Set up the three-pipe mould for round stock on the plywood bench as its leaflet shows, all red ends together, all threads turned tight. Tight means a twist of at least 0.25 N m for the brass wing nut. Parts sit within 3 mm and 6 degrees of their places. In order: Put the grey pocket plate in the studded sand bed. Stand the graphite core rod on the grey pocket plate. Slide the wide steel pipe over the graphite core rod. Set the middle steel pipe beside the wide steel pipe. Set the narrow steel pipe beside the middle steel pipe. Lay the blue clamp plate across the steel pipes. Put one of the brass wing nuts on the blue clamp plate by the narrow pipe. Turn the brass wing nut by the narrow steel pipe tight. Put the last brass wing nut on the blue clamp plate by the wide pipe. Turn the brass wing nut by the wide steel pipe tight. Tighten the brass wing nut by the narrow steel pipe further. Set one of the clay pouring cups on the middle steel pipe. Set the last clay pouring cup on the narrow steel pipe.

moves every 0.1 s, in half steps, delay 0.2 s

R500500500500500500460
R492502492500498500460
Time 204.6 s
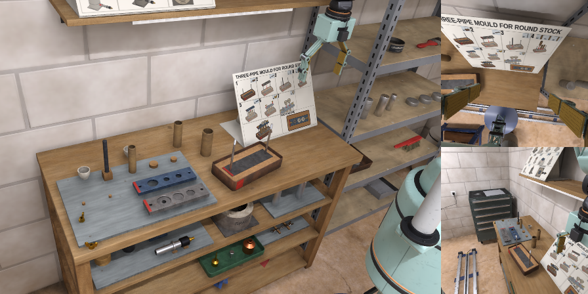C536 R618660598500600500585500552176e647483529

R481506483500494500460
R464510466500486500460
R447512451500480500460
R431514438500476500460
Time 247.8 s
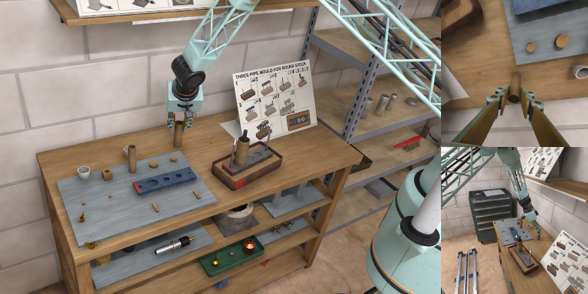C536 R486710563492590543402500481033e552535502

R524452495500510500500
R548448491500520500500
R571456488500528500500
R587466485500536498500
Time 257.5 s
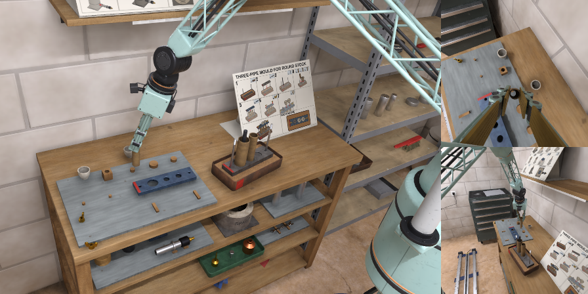C536 R458696519467594502502499600026e558523493

R598458539498480496500
R598458537498480496500
R598458539500480496500
R600458541498478496500
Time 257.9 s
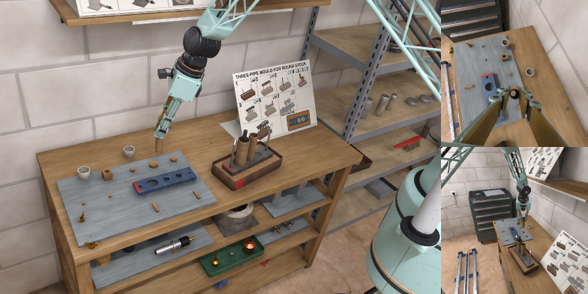C536 R478687527466594497488499599026e572511500

R600458539498478496500
R600458539498480496500
R598458539500480496500
R600458537500478496500
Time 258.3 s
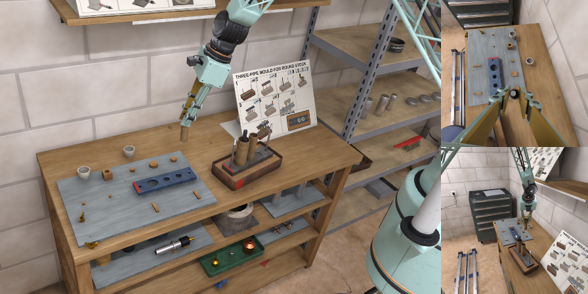C536 R499678536467594492473499596026e587501507

R600458535500478496500
R602458535500478496500
R604458530498480496500
R602458527498480496500
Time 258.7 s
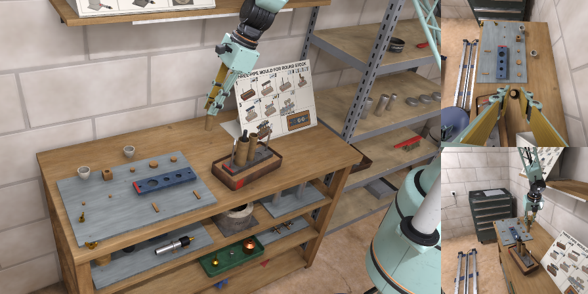C536 R520669543469594487459499591026e602492511

R603458520500478496500
R605460508500478496500
R606466494500480496500
R599492485500482496500
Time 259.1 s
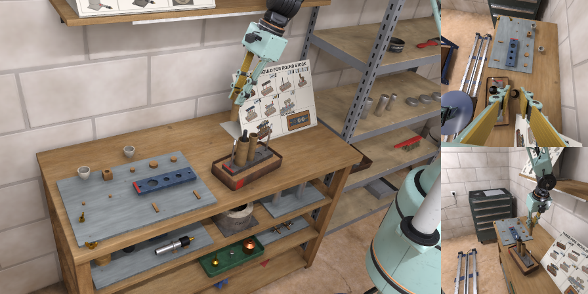C536 R542660548471594483446498584026e618484512

R589526481500484494500
R557570487498488494500
R530598492
R508610498
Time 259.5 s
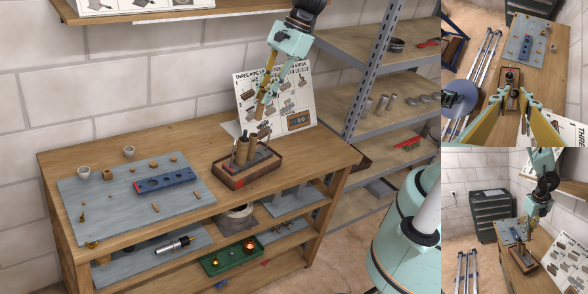C536 R562661545473594481436498577026e624483515

R504604500
R502586500
R502570500
R502546500502500500500
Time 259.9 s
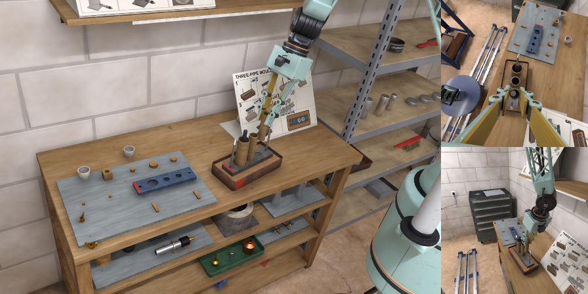C536 R564684545476595478435501576026e613496529

R502528500
R502514500
hold
R500498500
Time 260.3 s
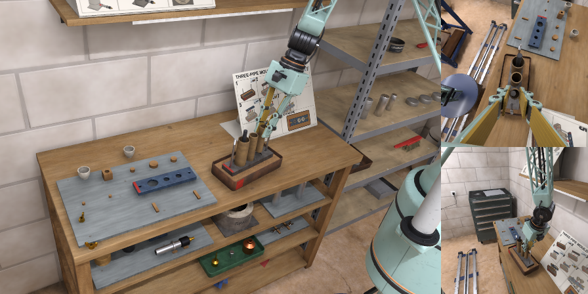C536 R564693545476595479435500576026e609501533

hold
hold
hold
R502504500502500502500
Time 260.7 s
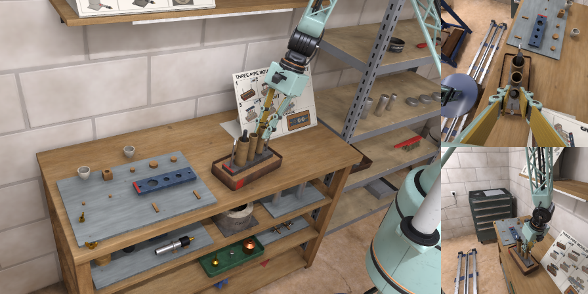C536 R564693545476595479435500576026e609501533

R502510502
R502514502502500502500
R500514502
R500512500
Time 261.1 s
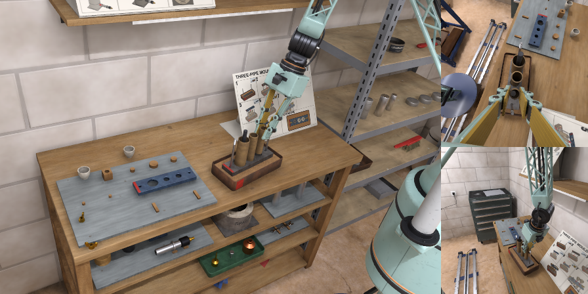C536 R564695545475595480435499576026e609502534

R500510500
R500506500
hold
hold
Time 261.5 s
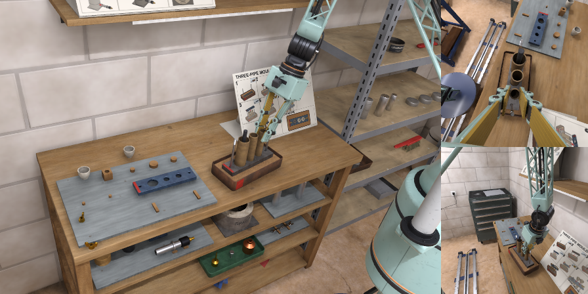C536 R564697545475595480434499576026e607504536

hold
R500500500500500500513
hold
hold
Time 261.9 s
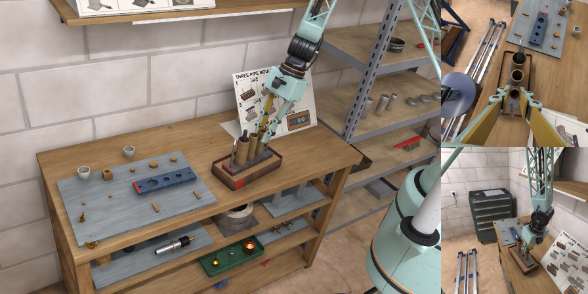C536 R564698545475595480435498576026e607504536

hold
hold
hold
R500484500
R500464500500500500537
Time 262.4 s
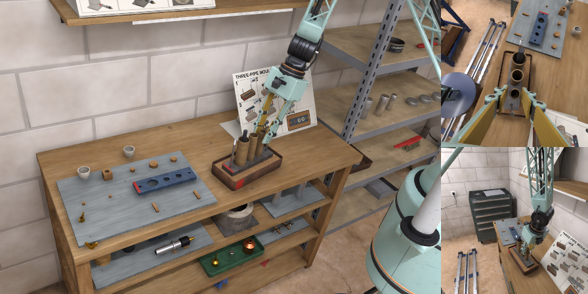C536 R564698545475595480435498576039e607504536

R498438500
R486428503
R455442514502502498500
R419470526504504494500
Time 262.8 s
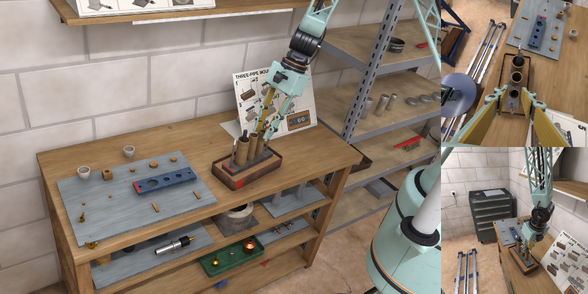C536 R564688545474595481435498576043e613496528

R398498532504504492500
R395510526504504494500
R396516504506504496500
R395520480508506494500
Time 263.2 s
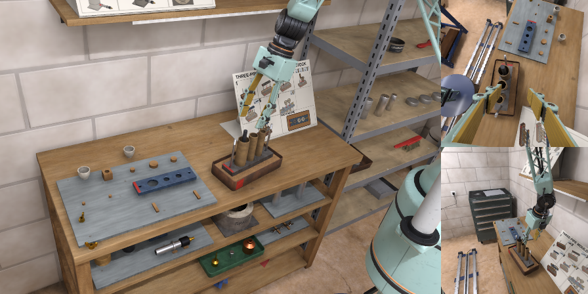C536 R547683550479596483436499577076e603499524

R399520455510506493500
R407520445510506495500
R412520435508506496500
R416520428508506496500
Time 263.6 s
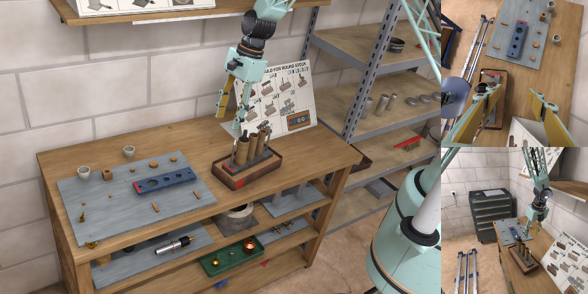C536 R526687545485598488439500579076e588505515

R418520426508506494500
R422520424506506494500
R422520426506506494500
R424522424506506494500
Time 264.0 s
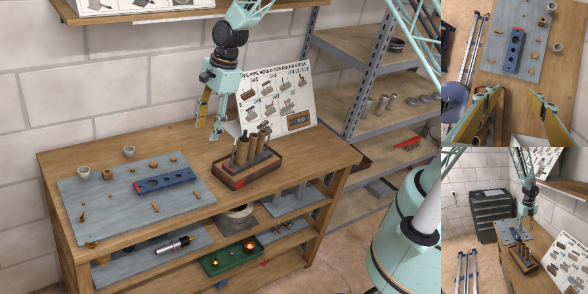C536 R508691530490599494443500582076e574510502

R424528426506506494500
R428536430506506494500
R435550437504504496500
R445560447504504498500
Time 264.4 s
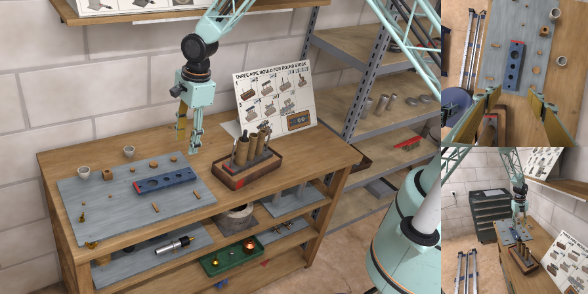C536 R492696515497600498447500585076e560519490

R462564464502502500500
R479558479
R494544492500500502500
R498528498
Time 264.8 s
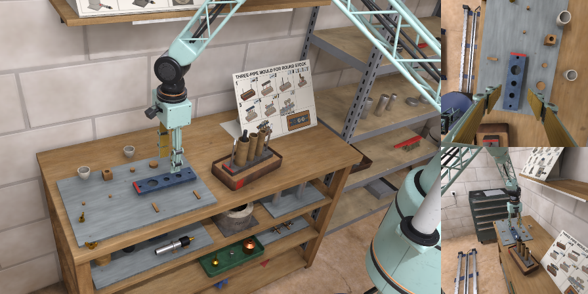C536 R482708505501600501449500586076e549531484

R500512500
R500504502
hold
R500500500
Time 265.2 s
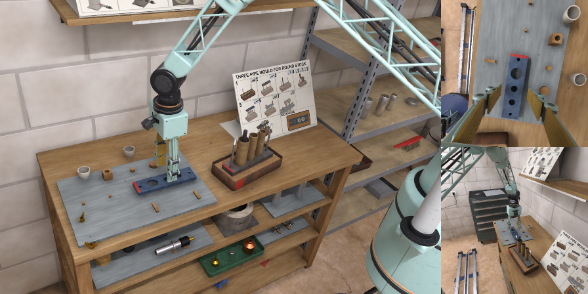C536 R482714504501600501449500586076e548533484

R502502500
R500512500
R500526498
R500538498498502502500
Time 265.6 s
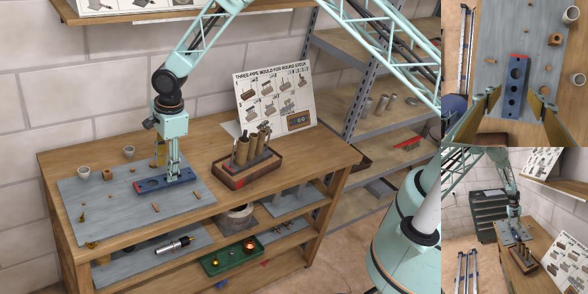C536 R481714504500600501449500586076e547534485

R500542498
R498534500
R500522498
R500510500
